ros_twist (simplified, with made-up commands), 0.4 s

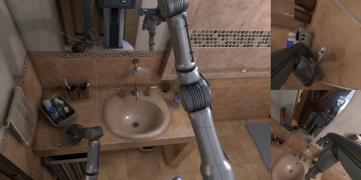R 709 -15 705, 0 0 -100, 100 0 0, 114, tips 18 -13 147, 25 124 148, 5 125 149, -15 125 145, -33 123 122. L 585 394 1, -24 57 -79, -92 -39 0, 12, tips 20 -34 128, 21 -77 129, 8 -52 88, -11 -48 79, -25 -46 71. Camera 48 201 1214, 59 -18 -79, -14 -98 12

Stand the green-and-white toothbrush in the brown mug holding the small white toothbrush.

right_twist: {linear: {x: 0.001, y: -0.001, z: -0.001}, angular: {x: 0.00, y: 0.00, z: 0.00}}
right_gripper: {position: 0.114}
right_thumb: {thumb_x: 0.000, thumb_y: 0.000, thumb_z: 0.000}
right_index: {index_x: 0.000, index_y: 0.000, index_z: 0.000}
right_middle: {middle_x: 0.000, middle_y: 0.000, middle_z: 0.000}
right_ring: {ring_x: 0.000, ring_y: 0.000, ring_z: 0.000}
right_little: {little_x: 0.000, little_y: 0.000, little_z: 0.000}
left_twist: {linear: {x: -0.001, y: 0.000, z: 0.011}, angular: {x: 0.00, y: 0.00, z: 0.00}}
left_gripper: {position: 0.013}
left_thumb: {thumb_x: 0.000, thumb_y: 0.000, thumb_z: 0.000}
left_index: {index_x: 0.000, index_y: 0.000, index_z: 0.000}
left_middle: {middle_x: 0.000, middle_y: 0.000, middle_z: 0.000}
left_ring: {ring_x: 0.000, ring_y: 0.000, ring_z: 0.000}
left_little: {little_x: 0.000, little_y: 0.000, little_z: 0.000}
